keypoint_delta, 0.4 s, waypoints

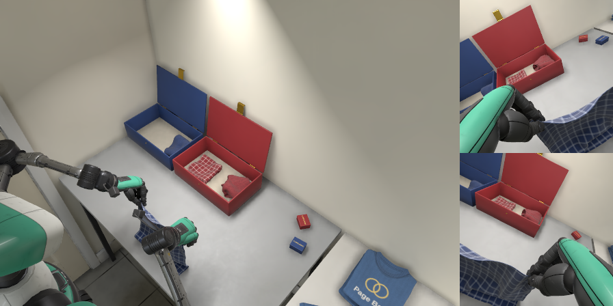R -173 1007 586, -20 97 17, 68 1 74, 0, tips 14 41 125, 22 48 125, 4 48 126, -12 47 122, -28 49 109. L -315 1006 717, 18 97 -16, -69 0 -73, 0, tips 15 -42 125, 21 -52 126, 4 -50 126, -13 -47 122, -27 -49 110. Base. Camera 1205, -1 73 69, 100 1 0

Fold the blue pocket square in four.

R531535534494498494494500494t502523490i498490496m501493497r500501500l500501500 L531534534494499493494501493t502478490i500513495m500505497r500499500 B500500500
